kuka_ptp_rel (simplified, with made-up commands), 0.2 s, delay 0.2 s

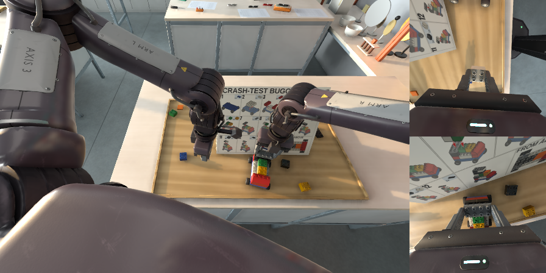R joints 98 16 -119 87 -64 9 151, 502 -66 110, 0 0 -100, 16 -99 0, 63. L joints 114 36 -124 124 -63 5 -86, 376 137 167, 0 0 -100, -99 -16 0, 31. Torso joints 884. Base. Head 24 56. Camera 122 29 683, 51 23 -83, 40 -92 0

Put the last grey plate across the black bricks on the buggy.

R: PTP_REL {A1 -0.07, A2 -0.06, A3 -0.01, A4 -0.11, A5 0.03, A6 -0.02, A7 -0.04}
R: GRIP(50.6)
L: GRIP(18.9)
